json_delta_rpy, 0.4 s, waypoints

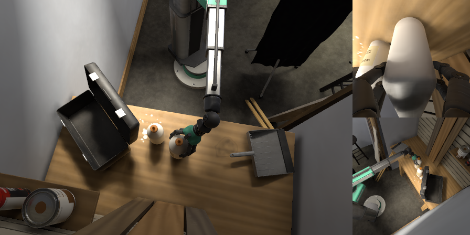R 722 -727 146, -7 -65 -76, 99 -11 0, 89, tips 19 -55 147, 18 50 147, -18 47 147, -18 -53 147. Camera 909 -852 1336, -25 16 -95, 57 82 -2

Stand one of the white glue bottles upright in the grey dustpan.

{"arm": {"position": {"x": -1.0, "y": -0.4, "z": 74.2}, "rotation": {"roll": -0.6, "pitch": 0.1, "yaw": 0.1}, "grip": 0.59, "thumb": {"thumb_x": -0.2, "thumb_y": 27.2, "thumb_z": -1.1}, "index": {"index_x": 0.0, "index_y": -42.9, "index_z": -8.2}, "middle": {"middle_x": 0.0, "middle_y": -40.5, "middle_z": -9.0}, "ring": {"ring_x": 0.0, "ring_y": 44.3, "ring_z": -7.0}}}
